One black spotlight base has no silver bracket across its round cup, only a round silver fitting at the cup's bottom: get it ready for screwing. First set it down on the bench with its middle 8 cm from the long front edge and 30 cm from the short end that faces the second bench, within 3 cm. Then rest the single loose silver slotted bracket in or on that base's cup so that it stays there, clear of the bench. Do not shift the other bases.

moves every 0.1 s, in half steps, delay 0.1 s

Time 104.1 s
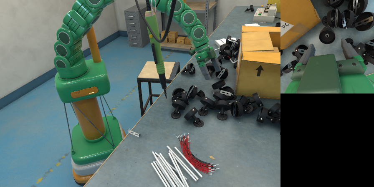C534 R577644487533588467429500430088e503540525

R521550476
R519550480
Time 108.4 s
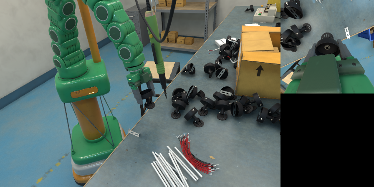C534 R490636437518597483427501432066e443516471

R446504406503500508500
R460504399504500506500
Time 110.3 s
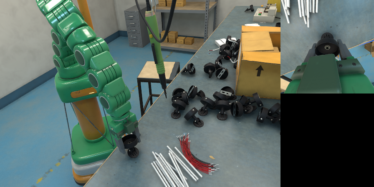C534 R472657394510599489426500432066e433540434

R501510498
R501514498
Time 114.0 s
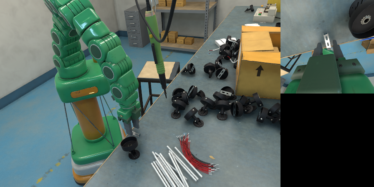C534 R473661421500600501441500420037e442538443

R498504499
R498508499
R500510500500498500500
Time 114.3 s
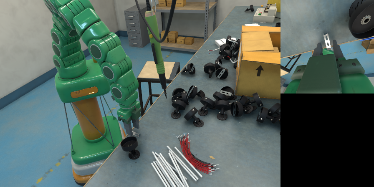C534 R473662421500600500441500420037e442538443

R500510500
R500510500
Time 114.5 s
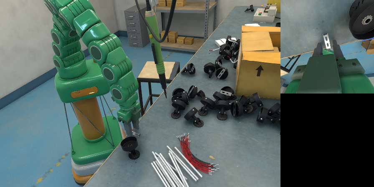C534 R473663421500600501441500419037e442539443

R499508497
R499508497
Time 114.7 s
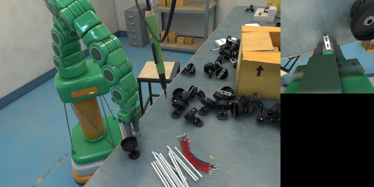C534 R473664421500600501441500419037e442540442

R500508500
R500508500
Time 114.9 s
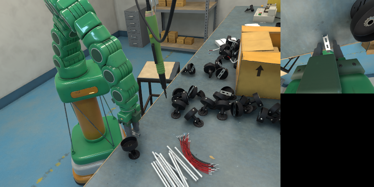C534 R473665420500600501441500419037e443540442

R500500500
hold
hold
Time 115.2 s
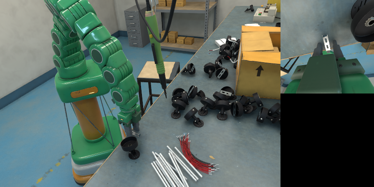C534 R473665420500600501441500419037e443541442

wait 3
R500500500500500500464
hold
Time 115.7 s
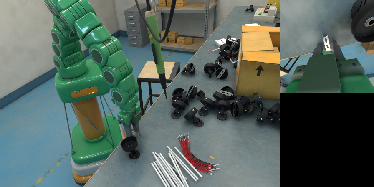C534 R473665420500600501441500419037e443541442

hold
hold
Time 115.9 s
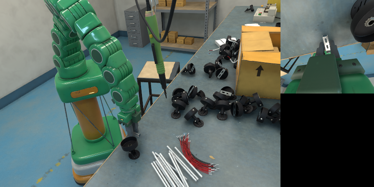C534 R473665420500600501441500419016e443541442

hold
hold
R501472498495502496500
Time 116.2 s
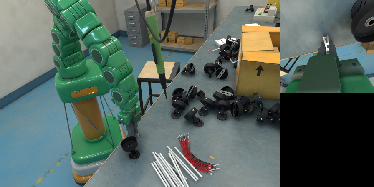C534 R473665420500600501441500419015e443541442

R500442494491504490500
R497432481487508484500
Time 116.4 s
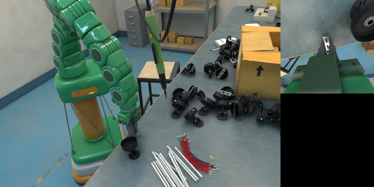C534 R473663420501600499441500419015e442539443

R496434468482510480500
R497446455480512476500
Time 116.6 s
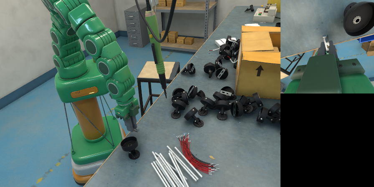C534 R473657419505600496439500420015e437532446

R494460452478512476500
R493470449478512476500
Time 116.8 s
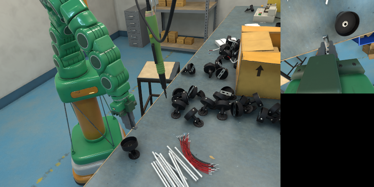C534 R473650415513598488436499423015e432528448

R492476447478510476500
R493484445478510476500
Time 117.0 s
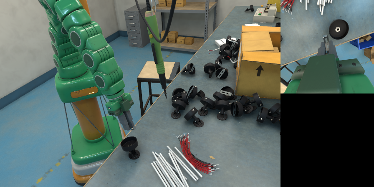C534 R472646408523595477431499427015e428526449

R493492449480512476500
R497508462485510483500
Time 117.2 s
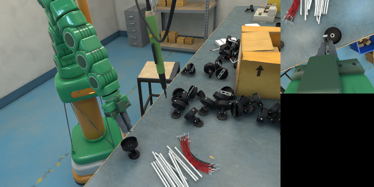C534 R471644402530590468429499430015e425526449

R501520472491504490500
R502518486495502496500
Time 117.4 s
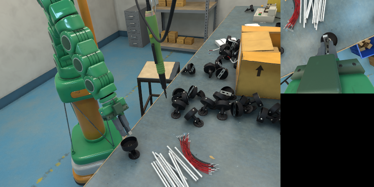C534 R471644398534586463426500433015e425528449

hold
hold
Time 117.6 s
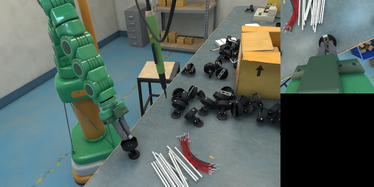C534 R471646396536584460426500433015e426530447

hold
R503510499497504497500
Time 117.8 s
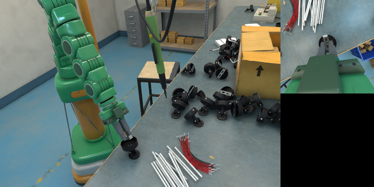C534 R471646395536584459425500434015e426530448

R504520495495508496500
R504520495497506497500
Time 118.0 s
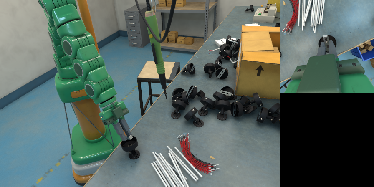C534 R471647395536583458424500435015e428531448

R503516497498504499500
R503514499498502499500
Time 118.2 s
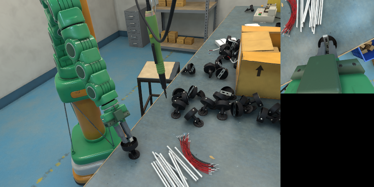C534 R472649395536582457423500436015e431533448

R503514499
hold
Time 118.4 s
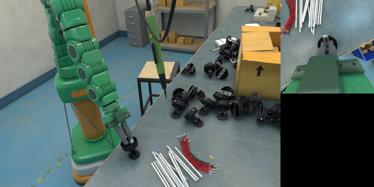C534 R472651394536582455422500437015e433534448

hold
R500500500
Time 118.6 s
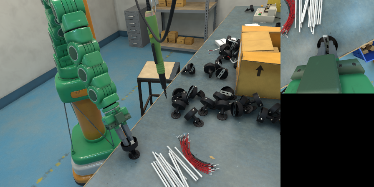C534 R472652394536582455422500437015e433535448

hold
R500500500500500500510
R500500500500500500507
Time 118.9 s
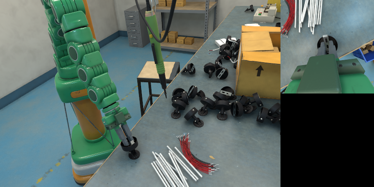C534 R472652394536582455422500437015e433535448

hold
hold
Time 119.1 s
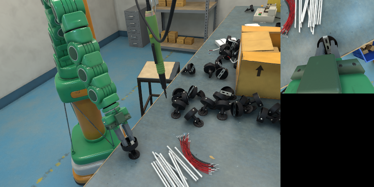C534 R472652394536582455422500437022e433535448

R499496502
R496480505
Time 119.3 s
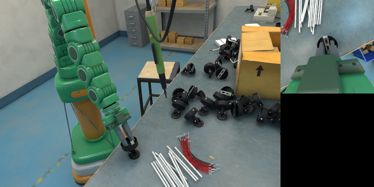C534 R472652394536582455422500437022e433535448

R492460510
R490450513502500501500
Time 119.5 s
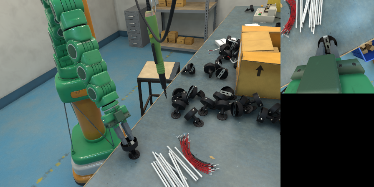C534 R472649395536582455422500437022e432534449

R488448514503500503500
R480446522506500507500
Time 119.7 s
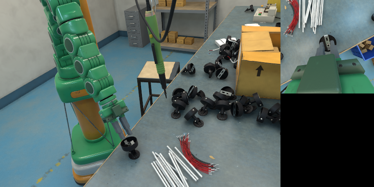C534 R471644396536582456422500437022e429529451

R474442530510500508540
R477446529510500506540
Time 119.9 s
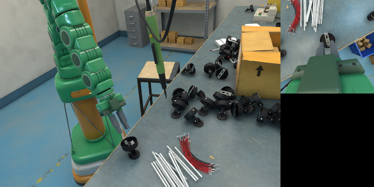C534 R468638399534584458422500437022e426524454

R481460525510500506540
R488478512507500505540
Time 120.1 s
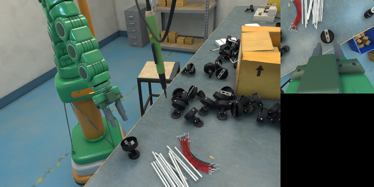C534 R466633402532586460422500437040e421518457

R496494505501500503540
hold
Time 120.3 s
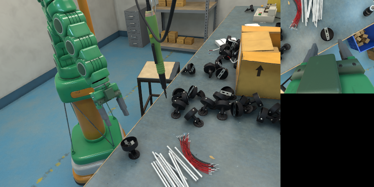C534 R465630403531587463422501437069e418516458

hold
R501498498
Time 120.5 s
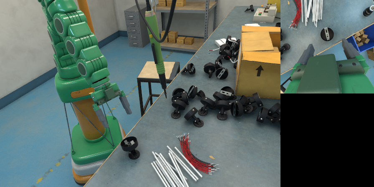C534 R465630403530587462422500437094e419516459

hold
hold
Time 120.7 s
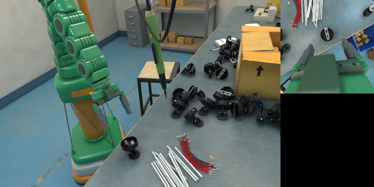C534 R465630403530587462422500437094e419516459

hold
hold
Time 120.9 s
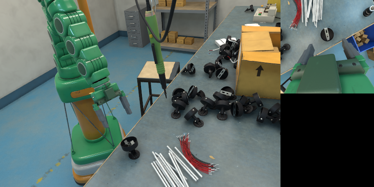C534 R465630403530587462422500437094e419516459

hold
hold
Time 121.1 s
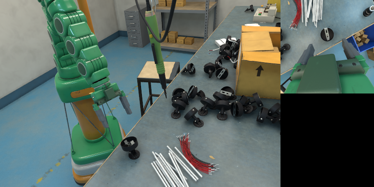C534 R465630403530587462422500437094e419516459

hold
hold
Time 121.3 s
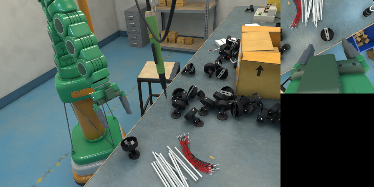C534 R465630403530587462422500437094e419516459

done
